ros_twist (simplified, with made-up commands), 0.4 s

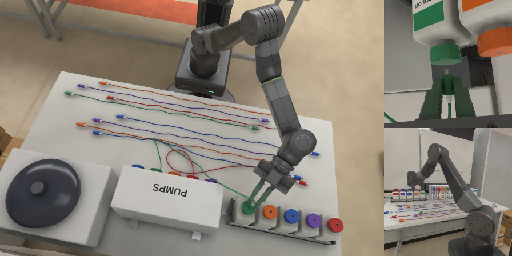R 752 256 175, 78 -40 -49, 46 89 0, 14. Base. Camera 967 61 972, -46 -4 -89, -20 98 6

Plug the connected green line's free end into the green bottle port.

twist: {linear: {x: 0.000, y: -0.001, z: -0.046}, angular: {x: 0.00, y: 0.00, z: 0.00}}
gripper: {position: 0.000}
cmd_vel: {linear: {x: 0.000, y: 0.000}, angular: {z: 0.000}}
